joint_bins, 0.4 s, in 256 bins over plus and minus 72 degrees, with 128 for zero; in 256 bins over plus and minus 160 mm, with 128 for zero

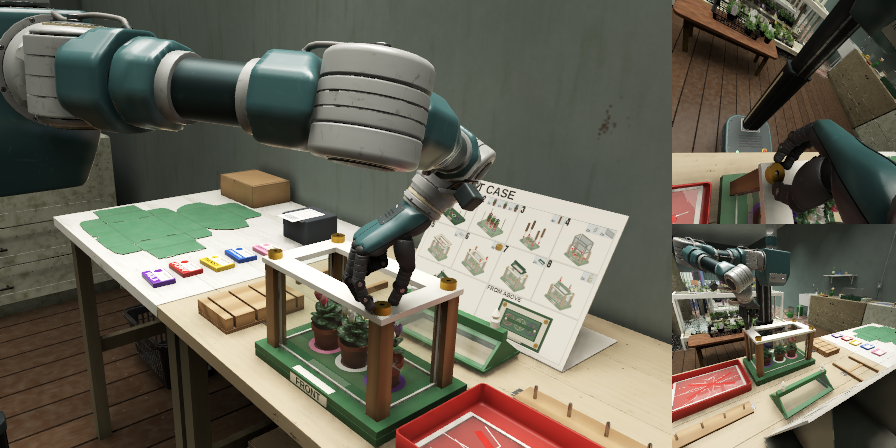R joints 86 68 -104 95 -62 93 57, 392 -311 215, 0 0 -100, -83 55 0, 20, tips 10 28 124, 24 63 125, 7 62 125, -10 43 56, -22 42 51. Torso joints 860. Base. Camera -140 -849 565, 61 73 -30, 77 -64 1

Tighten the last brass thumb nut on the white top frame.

128 128 128 128 128 128 128 96 131 121 128 128 134 128 128 134 128 128 127 131 128 127 130 128 128 128 128
